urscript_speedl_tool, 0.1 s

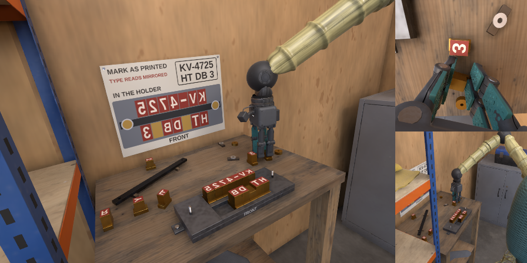R 181 279 580, 0 100 -1, -13 1 99, 26. Base. Camera 316, -4 32 95, 99 11 0

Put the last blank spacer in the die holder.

speedl(in_tool([0.000, 0.000, 0.000, 0.00, 0.00, 0.00]), a=5)
rq_move(255)
set_base([0.000, 0.000, 0.00])
